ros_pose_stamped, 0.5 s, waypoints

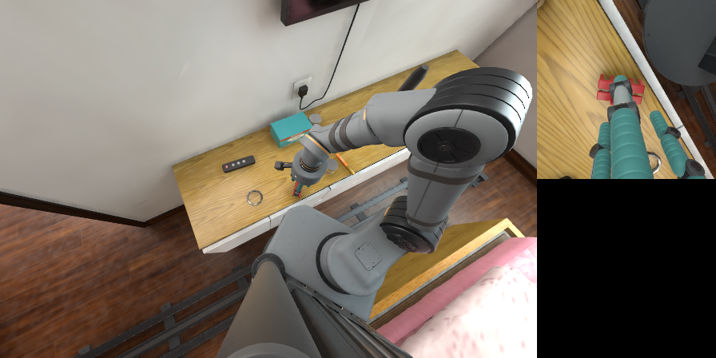R 249 201 632, 0 -1 -100, -41 -91 1, 58. Base. Camera -11 196 1293, 32 18 -93, 49 -87 0
pose: {position: {x: 0.2486, y: 0.2013, z: 0.6324}, orientation: {x: 0.978, y: -0.210, z: -0.002, w: 0.003}}
gripper: {position: 0.0582}
base: {forward: 0.0000, left: 0.0000, turn_left: 0.000}

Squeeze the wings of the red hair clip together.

pose: {position: {x: 0.2451, y: 0.1981, z: 0.6005}, orientation: {x: 0.989, y: -0.149, z: -0.001, w: 0.003}}
base: {forward: -0.0002, left: 0.0001, turn_left: 0.000}
